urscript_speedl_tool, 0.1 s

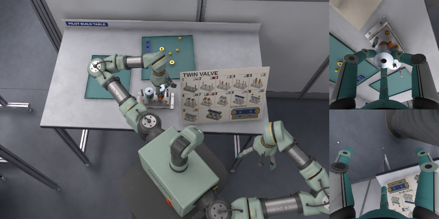R 379 1250 417, 0 100 0, -62 0 79, 142, tips 0 -82 147, 71 41 147, -71 41 147. L -48 1311 789, 0 100 0, -19 0 -98, 40, tips 0 27 146, 25 -15 146, -24 -15 146. Base. Camera 1436, -2 89 45, 100 2 0

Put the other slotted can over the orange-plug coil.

speedl(in_tool([0.000, 0.000, 0.000, 0.00, 0.00, 0.00]), a=5) # right
rq_move(0) # right
set_thumb([0.000, 0.000, 0.000]) # right
set_index([0.000, 0.000, 0.000]) # right
set_middle([0.000, 0.000, 0.000]) # right
speedl(in_tool([-0.009, -0.003, 0.085, 0.00, 0.00, 0.00]), a=5) # left
rq_move(210) # left
set_thumb([0.000, 0.000, 0.000]) # left
set_index([0.000, 0.000, 0.000]) # left
set_middle([0.000, 0.000, 0.000]) # left
set_base([0.000, 0.000, 0.00])
